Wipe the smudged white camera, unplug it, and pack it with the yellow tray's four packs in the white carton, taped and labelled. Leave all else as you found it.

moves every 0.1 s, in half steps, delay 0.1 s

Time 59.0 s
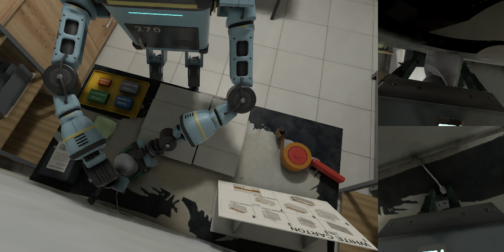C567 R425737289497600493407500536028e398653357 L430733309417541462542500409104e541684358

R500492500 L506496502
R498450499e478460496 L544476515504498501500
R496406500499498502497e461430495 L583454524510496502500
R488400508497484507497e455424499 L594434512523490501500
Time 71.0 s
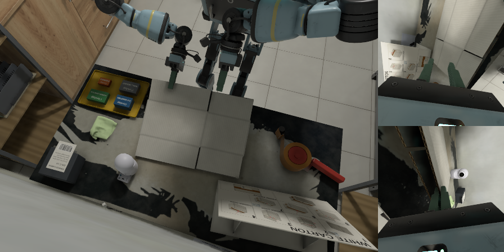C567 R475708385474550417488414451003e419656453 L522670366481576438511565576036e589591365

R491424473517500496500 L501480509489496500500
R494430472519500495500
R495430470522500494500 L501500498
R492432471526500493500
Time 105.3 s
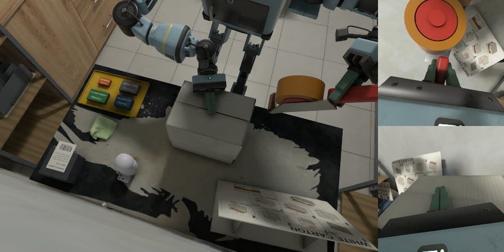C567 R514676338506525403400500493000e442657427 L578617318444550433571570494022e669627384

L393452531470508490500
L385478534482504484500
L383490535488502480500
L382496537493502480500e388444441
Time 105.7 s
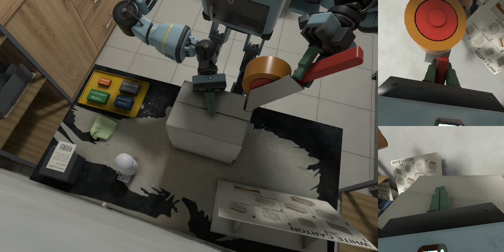C567 R514676338506525403400500493000e442657427 L551608326446541426578557475022e650616368

L382498537493500480500e384442452
L385500536493500480500e377444464
L385504536493500480500e372450475
L385510536493500480500e370456487
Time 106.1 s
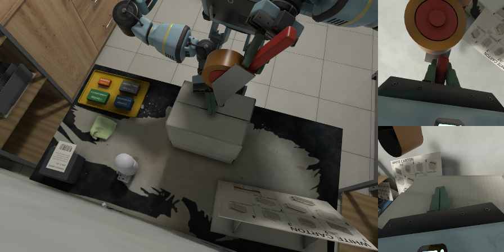C567 R514676338506525403400500493000e442657427 L528608333453545424586543473022e629606361

L384514538493500480500e369460500
L386518537493502480500e368466512
L386518537493502480500
L386518537493500480500
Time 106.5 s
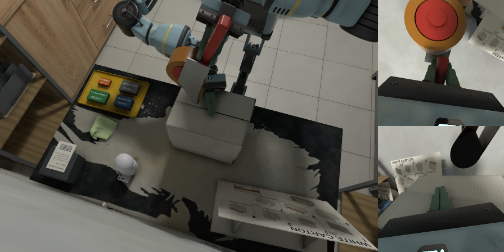C567 R514676338506525403400500493000e442657427 L499612343462548421592525470022e592596362

L385520536494500478500
L385520536494502478500
L389526536493500480500
L397536532494500483500
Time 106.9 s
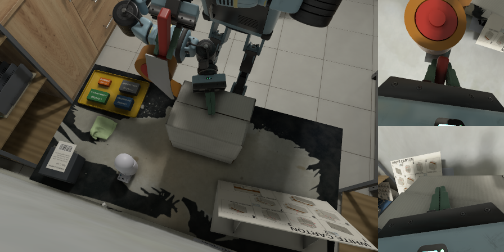C567 R514676338506525403400500493000e442657427 L477616350469550419595509470022e570594369

L429568521496502488500e427528538
L467602506498502495500e466542504
L495622496e488552482
L504616495
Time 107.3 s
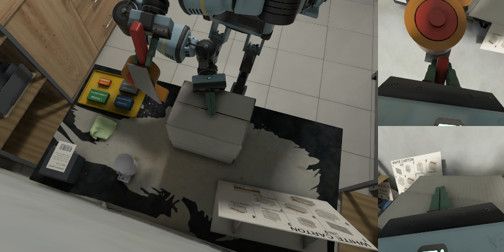C567 R514676338507525403400500493000e442657427 L465637354473549417595500469022e552604376

L503570497
L501524498
hold
hold
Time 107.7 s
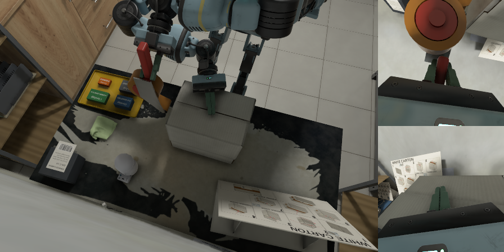C567 R514676338507525403400500493000e442657427 L465646354473550417595500469022e552608375

L513512494500502500500
L527524491500504500500
L530520488
L523506490
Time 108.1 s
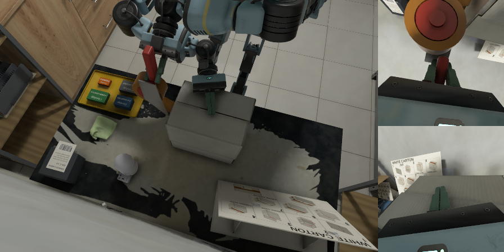C567 R514676338507525403400500493000e442657427 L470650353472550418595500467022e556609371

L516500491
L517498490
L514486491
L512470492
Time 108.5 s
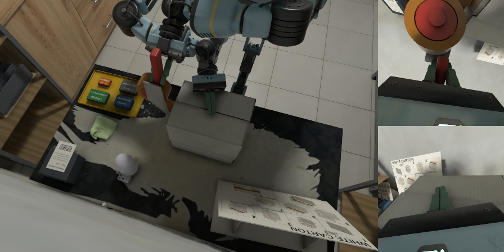C567 R514676338507525403400500493000e442657427 L472649352469550419594504467022e560609369

L509460495
L509460495
L507460492
L507460492
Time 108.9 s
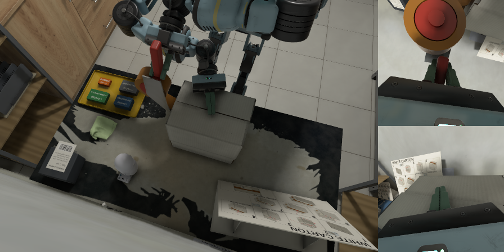C567 R514676338507525403400500493000e442657427 L473641352469550419594505467022e561606369

L512462492497498492500
L513464490498498495500
L513466490499498497500e510474506
L510472496500498500500e511478504
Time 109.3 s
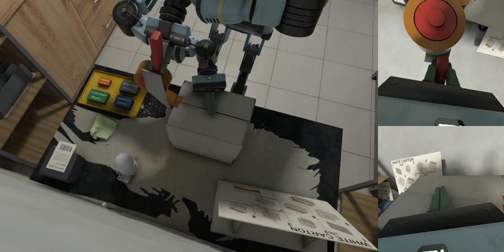C567 R514676338507525403400500493000e442657427 L475632351470550419594505467022e564600370

L516478493502500505500
L523490490503500510500
L527496485503500510500
L527498487503500508500
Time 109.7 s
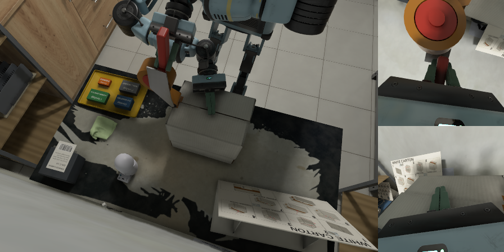C567 R514676338507525403400500493000e442657427 L480629349467550420594510468022e569599367

L526504489503500508500
L526512489503500510500
L526516489503500510500
L527516487504500510500
